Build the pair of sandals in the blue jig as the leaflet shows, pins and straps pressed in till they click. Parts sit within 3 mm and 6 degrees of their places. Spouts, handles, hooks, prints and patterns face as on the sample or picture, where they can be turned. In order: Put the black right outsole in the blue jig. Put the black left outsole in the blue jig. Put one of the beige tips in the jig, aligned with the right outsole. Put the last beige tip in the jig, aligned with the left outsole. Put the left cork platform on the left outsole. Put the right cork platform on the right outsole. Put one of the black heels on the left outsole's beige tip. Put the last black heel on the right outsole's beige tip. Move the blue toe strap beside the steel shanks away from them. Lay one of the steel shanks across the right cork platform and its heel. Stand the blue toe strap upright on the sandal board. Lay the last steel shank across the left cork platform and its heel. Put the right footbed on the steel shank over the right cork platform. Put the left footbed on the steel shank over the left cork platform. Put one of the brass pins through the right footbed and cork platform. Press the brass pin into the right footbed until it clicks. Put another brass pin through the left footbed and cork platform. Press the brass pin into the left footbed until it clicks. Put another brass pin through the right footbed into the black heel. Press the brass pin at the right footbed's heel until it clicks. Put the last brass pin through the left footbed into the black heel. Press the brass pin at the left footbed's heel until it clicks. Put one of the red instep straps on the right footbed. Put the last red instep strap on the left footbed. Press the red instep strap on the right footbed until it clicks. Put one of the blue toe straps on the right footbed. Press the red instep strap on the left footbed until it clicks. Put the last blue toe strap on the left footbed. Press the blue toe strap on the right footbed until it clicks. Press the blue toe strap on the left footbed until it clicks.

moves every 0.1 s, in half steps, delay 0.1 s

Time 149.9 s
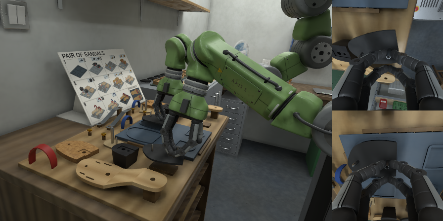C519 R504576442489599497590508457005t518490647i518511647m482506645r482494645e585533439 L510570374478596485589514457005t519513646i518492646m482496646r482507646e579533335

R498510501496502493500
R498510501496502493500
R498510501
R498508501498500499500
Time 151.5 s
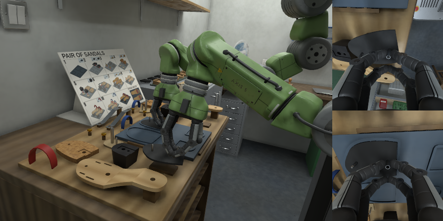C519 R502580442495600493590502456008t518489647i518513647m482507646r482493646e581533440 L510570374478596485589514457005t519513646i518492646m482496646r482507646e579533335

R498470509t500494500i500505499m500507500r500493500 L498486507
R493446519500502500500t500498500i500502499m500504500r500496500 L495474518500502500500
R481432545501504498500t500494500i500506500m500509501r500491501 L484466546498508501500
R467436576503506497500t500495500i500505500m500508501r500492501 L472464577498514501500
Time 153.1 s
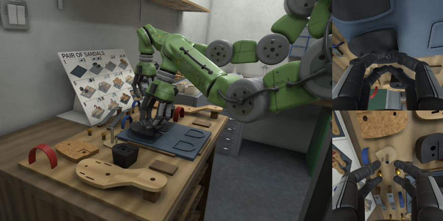C519 R481569490500600499584500446025t518479647i518520647m482520646r482480646e552515461 L491573419474596485575510435005t519513646i518492646m482496646r482507646e551532367

R499500498
R499504496 L499502498t500492497i500514494m500516492r500485493
R501510496502500499500 L499506498499500498500i500513494
R501522496 L499510496496500495500m500515493
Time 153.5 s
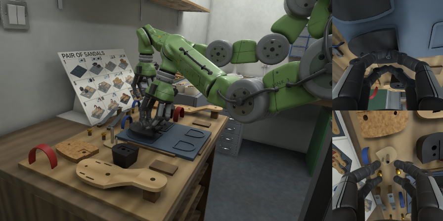C519 R480570490500600499584500446025t518479647i518520647m482520646r482480646e551515460 L491574419474596486575510435005t519513646i518492646m482496646r482507646e551533367

R501534496 L497512497496500493500r500486493
R501540498 L498510499t500492497i500512494
R502540499t500503500i500497500m500498500r500502500 L498510499499500496500
R502528499t500505500i500495500m500495500r500505500 L498508499
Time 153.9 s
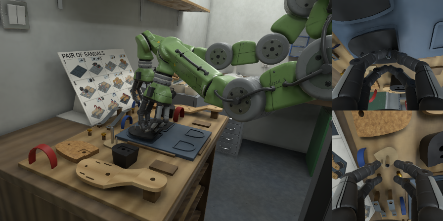C519 R480577490500600500584500446025t518479647i518520647m482520646r482480646e551519460 L490577419478596483576506435005t519513646i518492646m482496647r482507646e549532369

R502516499t500505500i500495500 L498508501
Rt500505500i500495500m500495500r500505500 L500508500
R503502497t500505500i500495500m500495500r500505500 L502508499
Rt500505500i500495500m500495500r500505500 L502506499
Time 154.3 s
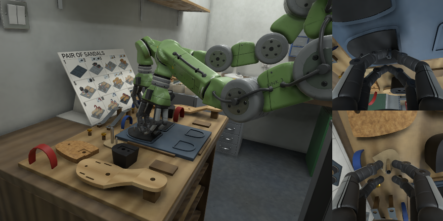C519 R480581490500600500584500446014t518485647i518515647m482515646r482485646e552520460 L489579419479596483576505435005t519513646i518493645m482496647r482507646e548533369

Rt500505500i500495500m500495500r500505500 Li501511496m500514493r500486494
Rt500505500i500494500m500495500r500505500
Rt500501500i500499500m500495500r500505500
Rt500500499m500495500r500505500
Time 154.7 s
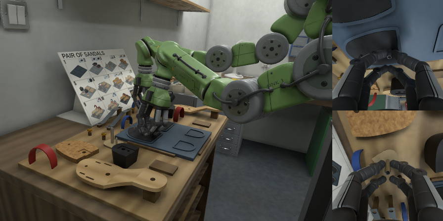C519 R480581490500600500584500446007t518489647i518512647m482510647r482490647e552520460 L490579419479596483576505435005t519513646i518493646m482496647r482507647e548533369

Rt500503498i500495498m500499499r500501499
Rt500507497i500490496m500495497r500505497
Rt500511496i500486494m500490495r500510495
Rt500512495i500484493m500488494r500512494
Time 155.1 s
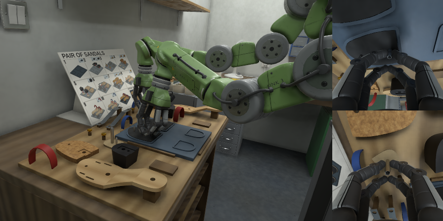C519 R480581490500600500584500446005t518490647i518511647m482507646r482493646e552520460 L490579419479596483576505435005t519513646i518493646m482496647r482507647e548533369

Rt500511496
hold
Rt500507497i500489495m500494497r500506497
R502496499t500504498i500492497m500497499r500503499
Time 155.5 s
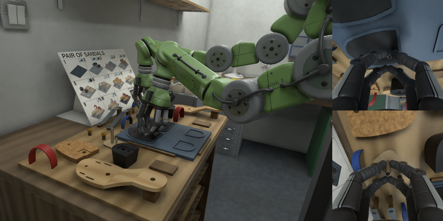C519 R480581490500600500584500446003t518491647i518510647m482506645r482494645e552520460 L490579419479596483576505435005t519513646i518493646m482496647r482507647e548533369

R503496497
Rt500505498
hold
hold
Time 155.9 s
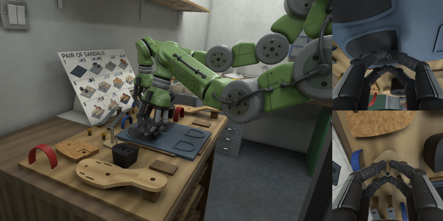C519 R480581489500600500584500446004t518491647i518510647m482506646r482494646e552520460 L490579419479596483576505435005t519513646i518493646m482496647r482507647e548533369

L499498498t500496498i500505498m500507497r500493497
Ri500493498m500497499r500503499 Lt500499500i500501500m500501500r500499500
L501498498t500501500i500499500m500499500r500501500
R502496499t500505499 Lt500501500i500498500m500498500r500502500
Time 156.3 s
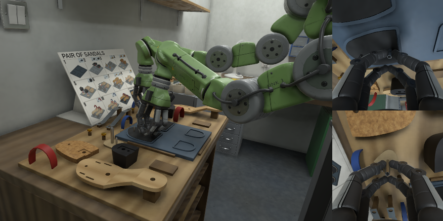C519 R480581489500600500584500446004t518491647i518510647m482507646r482493646e552520460 L489579419479596483576505435007t519515647i518492646m482495647r482508647e548533369

R502486499 L502496499t500502499i500498499m500498499r500502499
R505472495500502500500 L499490498500498500500t500503500i500497500m500497500r500503500
R517444479501504502500 L495468495502494499500t500509500i500490500m500488500r500512500
R534422459501506502500e531488477 L482446488506486498500t500503500i500494501m500491500r500506500e493492504
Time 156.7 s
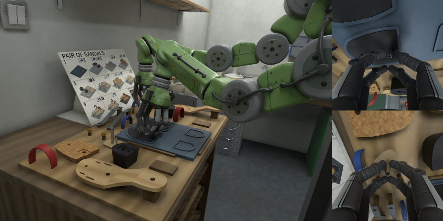C519 R481577489500600500583500445004t518491648i518511648m482507646r482493646e553519459 L489578419480596483576505435012t519517646i518490646m482492647r482510647e548532369

R556418434503512503500 L456438475515466496500t500505500i500492501m500489500r500508500
R573430411503516503500t500505497i500492496m500496498r500504498 L427444462523444492500t500501500r500504500
R582458398501518504500t500506497i500491496m500495498r500505498 L405472452525428487500t500499500i500496500
R582482394499518502500i500490495m500494497r500506497e546514471 L401498449524424483500e422480497
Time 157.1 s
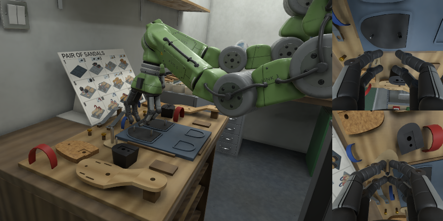C519 R491563477496600502579504439004t518491647i518511647m482507646r482493646e564520452 L480567414486598489589508456025t519523646i518482647m482482647r482519647e542530370

R584498393499520502500t500507497i500489496m500493497r500507497e590526452 L418512459519438486500
R587502395502520506500t500508496i500488495m500492496r500508496e602520455 L444514472512456490500
R591506396501518504500 L475510486505478496500
R589512396499518504500e594516474
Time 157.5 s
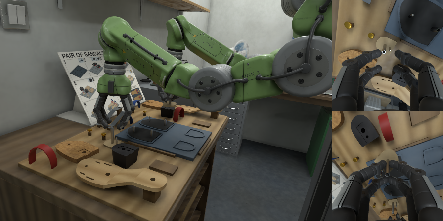C519 R510560453492600505568509427002t518491647i518510647m482506645r482494645e590526440 L462569406500600500600500502025t519521646i518480646m482480647r482520647e527527369

R585534402499518504500t500507497m500493497r500507497e591526485 L504498501501500502500e500500500
R575554412499516502500e548516495 Le500498500
R554556435498512501500
R534546459499508502500
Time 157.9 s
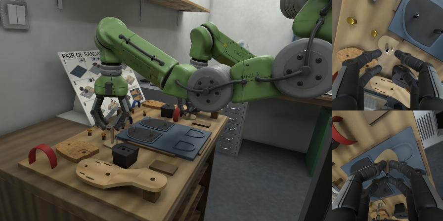C519 R526568434490599506559511420002t518491647i518510647m482506645r482494645e606532438 L463569406500600500600500503025t519521646i518480646m482480647r482520647e527527369

R517528481t500506498i500490496m500494498r500506498
Rt500504498i500493497m500497499r500503499
Rm500498499r500502499
Rt500504498i500494498
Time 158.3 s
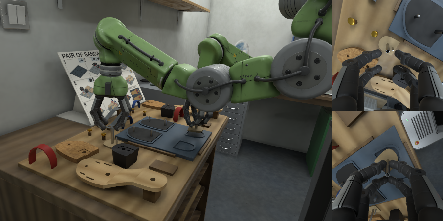C519 R529573430489599506556511418003t518491647i518510647m482506646r482494646e609534439 L462569406500600500600500503025t519521646i518480646m482480647r482520647e527527369

Rm500497499
hold
hold
hold
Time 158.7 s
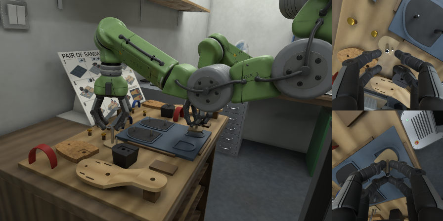C519 R529573430489599506556511418003t518491647i518510647m482507646r482493646e609534439 L463569406500600500600500503025t519521646i518480646m482480647r482520647e527527369

hold
L503498497
hold
hold
hold
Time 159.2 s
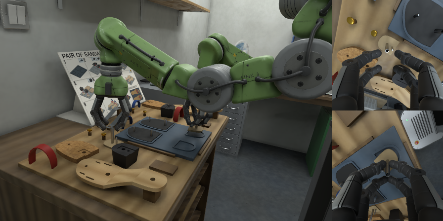C519 R529573430489599506556511418003t518491647i518510647m482506646r482493646e609534439 L463569405500600500600500503025t519521646i518480646m482480647r482520647e528527369

R502502499500506500500 L500504500500498500500
R500504500500512500500 L500510500
R501508502500520500500 L502524499500498500500
R501510504500526500500 L502536499
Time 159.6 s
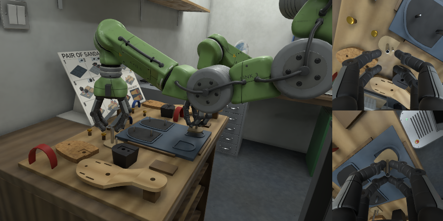C519 R529574430490599506550511414003t518491647i518510647m482506646r482493646e608535439 L462571406500600500600500504025t519521646i518480646m482480647r482520647e528529369

R501510504500528500500 L502540499
R501508502500528500500 L501538498t500498500i500502500m500504499r500496499
R501508502500522500500 L501528498t500496500i500504500m500506499r500494499
R502506501500516500500 L502518499t500496500i500504500m500506500r500494500
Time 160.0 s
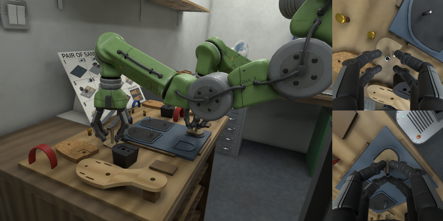C519 R529576431491599508532511406003t518491647i518510647m482506646r482493646e607536438 L462579405500600500600500504022t519519646i518481646m482482646r482518646e528533368

R504504501499508498500 Lt500496500i500504500
R504502499499504496500 Lt500496500i500504500m500504500r500496500
R498504501495500489500 Lt500496500i500504500m500505500r500495500
R494508502491500482500 Lt500496500i500504500m500505500r500495500
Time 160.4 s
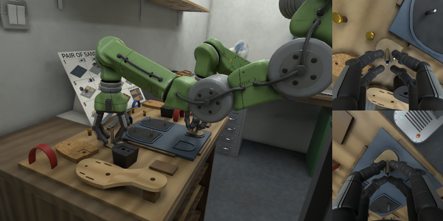C519 R529577431495600507529508405003t518491647i518510647m482506646r482493646e605536438 L463580406500600500600500504012t519514646i518486646m482488647r482512647e529533368

R494506502494500485500 Lt500496500i500505500m500505500r500495500
R498502501498500492500 Lt500496500i500505500m500505500r500495500
Lt500496500i500501500m500505500r500495500
Rt500505498i500492496m500496498r500505498 Lt500498499i500503498m500503498r500497498
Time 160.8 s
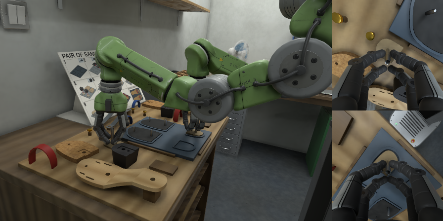C519 R529578432503600504529503404003t519491647i518510647m482506646r482493646e601534438 L462580406500600500600500504007t519511647i518488647m482493647r482507647e529533368

Rt500506498i500491496m500495498r500506498 Lt500495497i500509496m500507496r500493496
Ri500490495m500494497r500507497 Lt500494497i500511495m500509495r500491495
Ri500491497m500495498r500505498 Li500511496
Rt500505498i500492497m500496498r500504498
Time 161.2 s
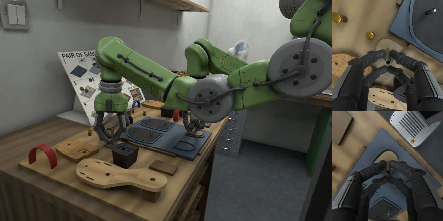C519 R529578432503600504529503404003t519491647i518510646m482506646r482494645e601534438 L462581405500600500600500504005t519510646i518489646m482494646r482506646e529533368

R502498499t500506498i500491497m500494498r500506498
R502488499500498500500t500507497i500489496m500493497r500507497 L502490499
R504478499501494502500t500506498i500490497m500494498r500506498 L502478499
R508476498502484506500t500504499i500494498m500497499r500502499 L502462499
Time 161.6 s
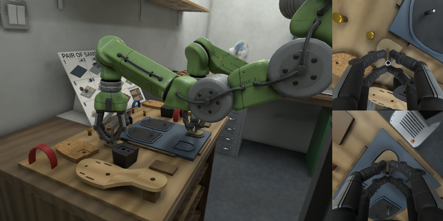C519 R529576432502600504531503405002t519491647i518510647m482506646r482494646e601533438 L462579405500600500600500504004t519510646i518490646m482494646r482506646e528532368

R510480497504476507500 L502452499
R510490497504480505500t500504498 L502458499
L502474499
L502488499
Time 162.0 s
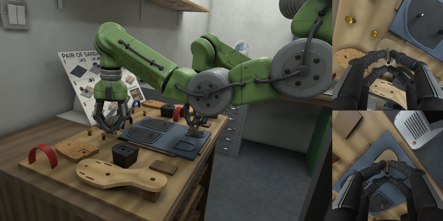C519 R530573431498600506542506410003t519491647i518510647m482506646r482493646e604532438 L462571405499600500600501504004t519510646i518490646m482494646r482506646e528529369

hold
hold
Lt500493497i500508497
hold
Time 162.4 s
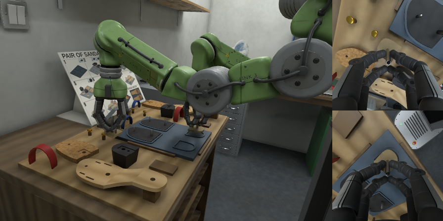C519 R530573431498600506542506410003t519491647i518510647m482506646r482493646e604532438 L462570406500600500600500504004t519510646i518490646m482494646r482506646e527529369

R503502497501500502500
R501506498499502504500
R500512500498504509500
R500514500499504511500
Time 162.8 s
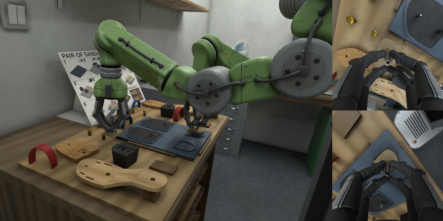C519 R530574431496600506541507409003t519491647i518510647m482506646r482493646e605533438 L462570405500600500600500504004t519510646i518490646m482494646r482506646e527529369

R502512499498504509500
R501508498
R504504499499502502500
R504502499498500499500
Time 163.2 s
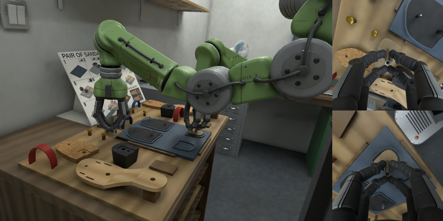C519 R529577431491599505539508408003t519491647i518510647m482506646r482493646e608537438 L462570406500600500600500504004t519510646i518490646m482494646r482506646e527529369

R500506500495500489500
R496508501493500481500
R496506501494500485500
R498502501496500493500
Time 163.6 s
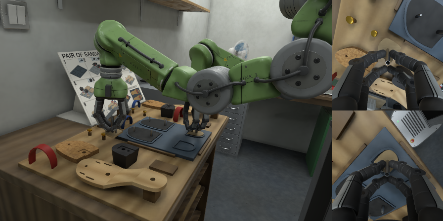C519 R529578431501600500539500408003t519491647i518510647m482506646r482493646e603535438 L462570406500600500600500504004t519510646i518490646m482494646r482506646e527529369

hold
Rt500505498i500493497m500496498r500504498
Rt500506498i500491497m500495498r500505498
Rt500507497i500491496m500494497r500506497
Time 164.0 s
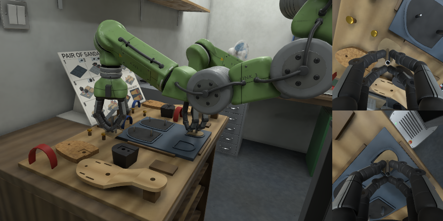C519 R529578431501600500539499408003t519491647i518510647m482506646r482493646e602534438 L463570405500600500600500504004t519510646i518490646m482494646r482506646e527529369

Rt500505498i500493497m500495498r500505498
R502498499t500502499i500497499m500499499r500502499
R502496499t500499500i500501500m500501500r500499500
Rt500498500i500501500m500502500r500498500 L506498498500506500500
Rt500499500m500500501r500499500 L512498499500516500500
R502496499t500499500m500501500r500499500 L527500501501536502500
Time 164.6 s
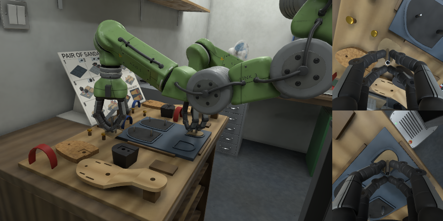C519 R529578431501600500539499408006t519489647i518511647m482508646r482492646e603534438 L463570405500600500600500501004t519510646i518490646m482494646r482506646e528529369

R502490499t500496500i500504500m500504500r500496500 L543498505501558504500
R502470499t500491500i500509500m500511500r500490501 L555498505501578504500
R504448499t500486500i500514500m500516501r500484501 L562498506499590504500
R502442499t500484500i500517500m500520501r500481501e496454499 L564500505499594504500e528504490
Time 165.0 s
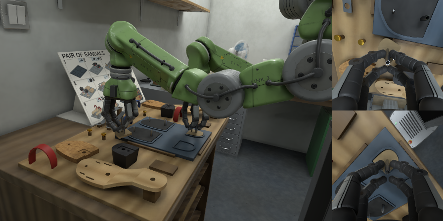C519 R529575431501600500539499408013t519485647i518514647m482511646r482489646e602533438 L470570406498600501593503464004t519510646i518490646m482494646r482506646e535530366

R500450500t500483499i500518499m500520500r500480500 L564500507499594504500
R498470507500494500500t500482500i500519500m500520500r500480500 L564500505498594507500
R494490516500486500500t500482500i500519500m500520500r500480500 L566502504498596507500
R483498542500468500500t500482500i500519500m500520500r500480500 L566498506495596505500
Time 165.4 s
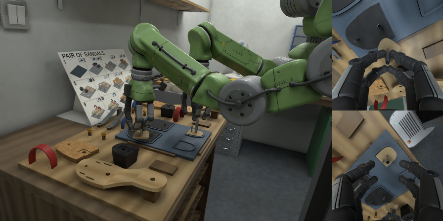C519 R528565432501600500542499409059t519462647i518537647m482536647r482464647e601525438 L485571408494600503541505409004t519510646i518490646m482494646r482506646e548532361

R471500568500448500500t500483500i500518500m500518500r500482500 L564500507495594505500
R461500592501430502500i500512499 L564500505493594506500
R454498604501420502500e450488516 L564500505494594508500
R452498611501416502500 L564500505494594508500
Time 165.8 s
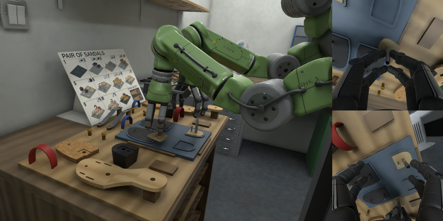C519 R522565448501600499574499433097t519443647i518556647m482556647r482444647e593522440 L499570409491600504473501404004t519510646i518490646m482494646r482506646e558531354

R453498613501414502500 L564500507491594507500
R452498611501414502500r500499500e438490538 L566500506492594508500
R452498611501414504500 L564498505492592508500
R453498613501414504500 L559500504492586508500
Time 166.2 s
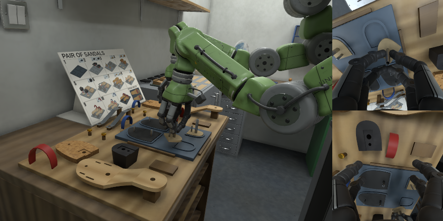C519 R512565468502600499598498481099t519442647i518557646m482557647r482443647e583519445 L510570411488599506423494436004t519510646i518490646m482494646r482506646e563530349

R453496613503416503500 L551500504491574507500
R452500611503416503500e465486531 L536508502495550504500e511480478
R452506611503414503500 L519514501497526503500
R452526609501416502500 L508512500498510501500
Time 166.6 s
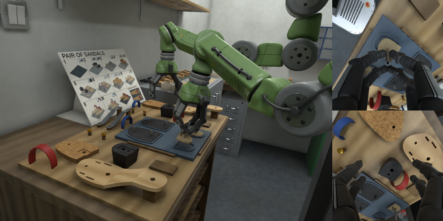C519 R502566492501600500591500542099t519442647i518557646m482557647r482443647e569514457 L520571412486599507402487484004t519510646i518490646m482494646r482506646e567528343

R454546602501422502500
R464556581503438503500
R476552556503456503500
R489534528503476503500
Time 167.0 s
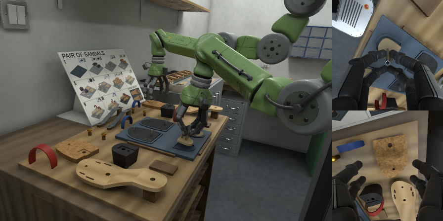C519 R492576514501600499552500585099t519442647i518557646m482557647r482443647e555508472 L521573412486599506401487489004t519510646i518490646m482494646r482506646e567527342

R496512507503490503500e495514505
hold
hold
hold
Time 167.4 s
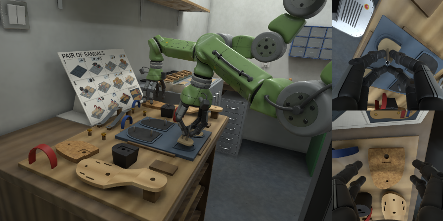C519 R491579516500600500546500589099t519442647i518557646m482557647r482443647e554510473 L521573412486599507401487489004t519510646i518490646m482494646r482506646e567528342

hold
hold
R502498499
R502500499 L501500498
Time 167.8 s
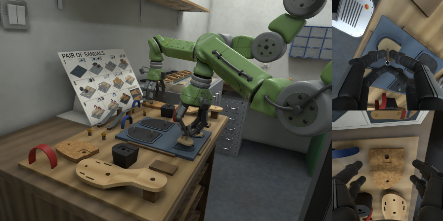C519 R491579517500600500546500589099t519442647i518557646m482557647r482443647e554510473 L521573412486599506401487489004t519510646i518490646m482494646r482506646e567528343

R501504498 L501504498502502499500
R501514496 L499508498
R499524498 L499512498503502497500
R499526498498502501500 L499512498
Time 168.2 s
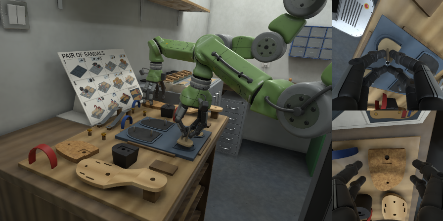C519 R491582516500600500546500589099t519442647i518557646m482557647r482443647e554511473 L521575412487599508401488490004t519510646i518490646m482494646r482506646e568529342

R501518498 L499510498
R504508499500500500500 L501506498502500499500
R504502499 L503504495501500498500
L501502498498500492500
